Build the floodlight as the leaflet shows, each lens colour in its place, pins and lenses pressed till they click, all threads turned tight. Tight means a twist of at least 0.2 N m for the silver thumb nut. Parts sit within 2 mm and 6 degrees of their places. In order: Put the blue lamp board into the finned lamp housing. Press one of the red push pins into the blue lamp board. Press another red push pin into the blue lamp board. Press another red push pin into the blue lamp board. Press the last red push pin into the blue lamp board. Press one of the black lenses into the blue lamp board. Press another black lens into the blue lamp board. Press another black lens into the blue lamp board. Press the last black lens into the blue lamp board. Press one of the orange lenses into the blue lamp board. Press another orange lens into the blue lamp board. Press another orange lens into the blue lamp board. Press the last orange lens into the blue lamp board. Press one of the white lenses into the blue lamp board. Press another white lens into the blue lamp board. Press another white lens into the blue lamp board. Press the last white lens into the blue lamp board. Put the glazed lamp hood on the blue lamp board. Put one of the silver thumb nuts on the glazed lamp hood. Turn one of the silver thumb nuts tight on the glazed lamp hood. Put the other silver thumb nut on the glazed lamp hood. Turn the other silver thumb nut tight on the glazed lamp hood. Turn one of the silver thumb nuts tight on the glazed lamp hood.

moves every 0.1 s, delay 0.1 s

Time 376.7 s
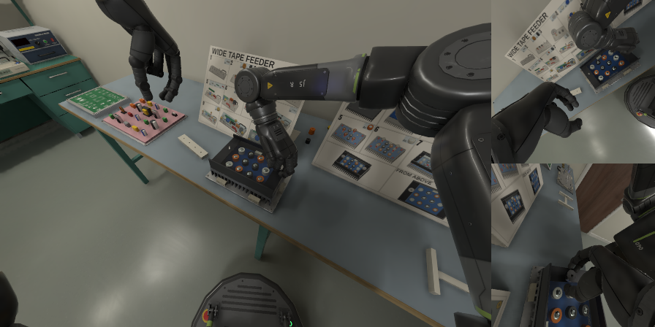C550 R522597323500600500561500420031t514524625i524571625m506570625r490541560l478540554e563529297 L457544326474591466454458422023t515472624i523434625m507434626r490459566l479460559e397521286 E504542

R500498498500451500500l501499504
R501499498500453500500r500500504
R501499498500461500500l500500501e503489495
R501499499500473500500l500500501
R501499499500486500500
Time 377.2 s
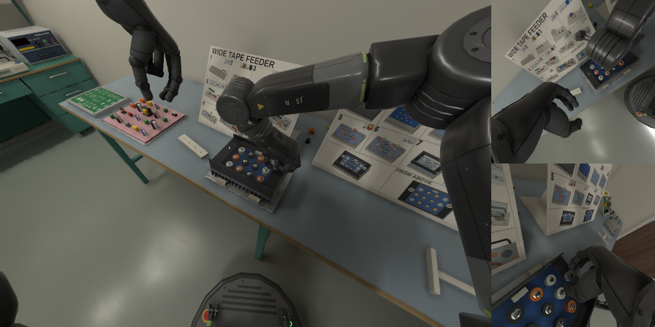C550 R522596322500600500599500485031t515524625i524570625m507570625r490540565l479539559e562525296 L457544326474591466454458422023t515472624i523434625m507434626r490459566l479460559e397521286 E504542

hold
hold
R501499499501499500500t500502500m500499500
R501499500t500507500i500494500m500493500
R501499500500498500500t500512500i500489500m500488500
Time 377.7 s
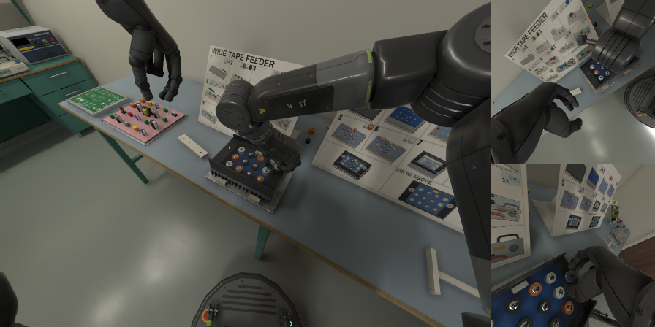C550 R522596322500600500600500494029t515525625i524570625m507569625r490540566l479539559e563523295 L457544326474591466454458422023t515472624i523434625m507434626r490459566l479460559e397521286 E504542

Ri500489500m500489500
R501499499500498500500t500501499i499498500m500498499
Rt501514495i498497498m499493496r500500499l500500499
Rt503526489i498491496m499487493r500500497l501500497
R500499499500502500500t503526490i498489496
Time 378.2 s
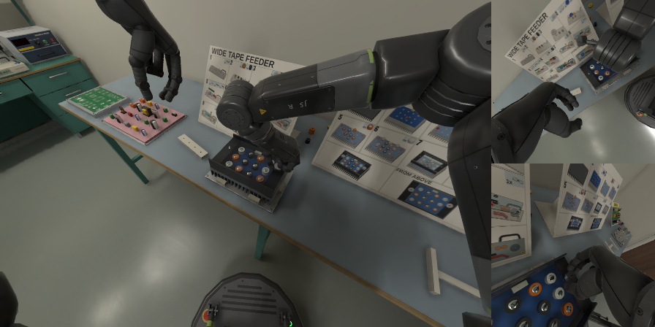C550 R522596323500600500600499497019t515531624i524564625m506565626r490540565l479539559e563523295 L457544326474591466454458422023t515472624i523434625m507434626r490459566l479460559e397521286 E504542

R501499499500505500500t502523492i498490497r500500497l501501497
R501499499500508501500t502521492r500500497l501501497
R501499498500512501500
R501499498500516500500t502522492i499491497r500500497l500500498
R501499499500519500500l500500498
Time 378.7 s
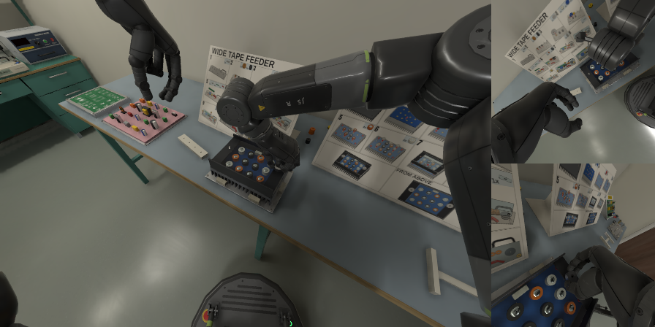C550 R522596323500600500599500483018t515531624i523564625m507565626r490540561l479540554e563524295 L457544326474591466454458422023t515472624i523434625m507434626r490459566l479460559e397521286 E504542

R501499499500519500500t502525490i498489496m499485493r500501497l500500498
R501499499500519500500t502522492i498491497m499487494l500501498
R501498498500519500500
R501498498501519500500t504524491i498490497m499486494r499501499
R501499498500519500500t505527489i498489496m499484493l500501499
